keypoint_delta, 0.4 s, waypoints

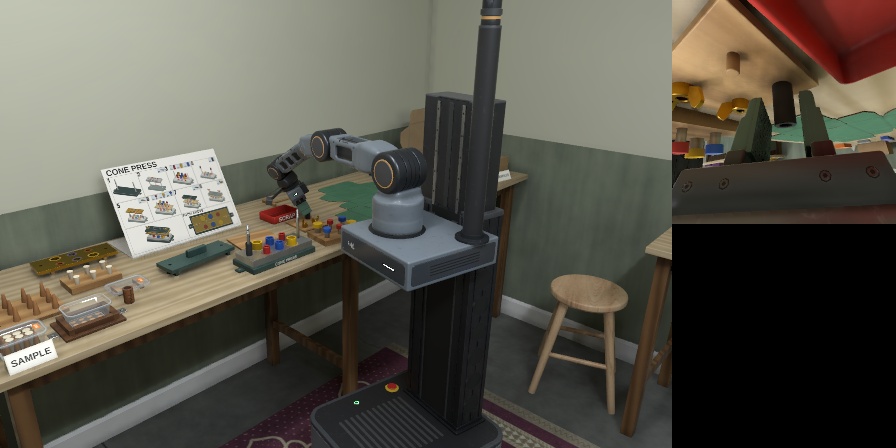R -119 686 1967, 46 88 11, -22 0 98, 29. Base. Camera 733, 0 35 94, 100 1 0

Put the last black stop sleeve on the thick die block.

R499504499494501529507501472 B501500500
